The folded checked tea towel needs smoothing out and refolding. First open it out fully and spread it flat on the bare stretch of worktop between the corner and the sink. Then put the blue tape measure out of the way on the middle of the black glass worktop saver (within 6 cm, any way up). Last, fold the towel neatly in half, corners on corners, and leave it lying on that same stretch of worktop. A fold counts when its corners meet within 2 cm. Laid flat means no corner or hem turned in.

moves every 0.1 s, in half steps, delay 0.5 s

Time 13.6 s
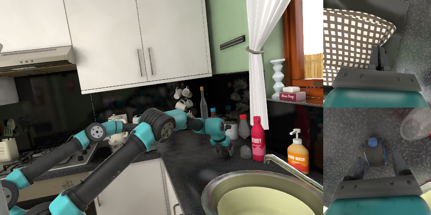C508 R576611513529588536578500437070 L460612614495588547599500512003

R465442422491498508500 L579492460513532487500
R465464412488498511500 L576498452511534491500
R464474403485498512500 L573502443507534498500
R465478399485496512500 L571502434506536502500
R464482401486496510500 L566504432502534505500
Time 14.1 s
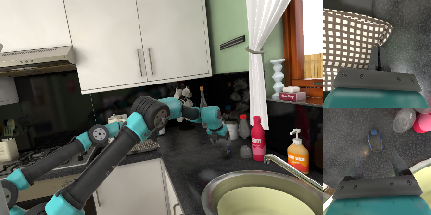C508 R571592505529589535578500437070 L478610611513582556599488494003

R464482401486496510500 L563504427502534507500
R465484399485496512500 L561504422499532508500
R463486398488496511500 L555502420499532508500
R462488400489494509500 L550504418499530508500
R461488398489494509500 L546504414497528509500
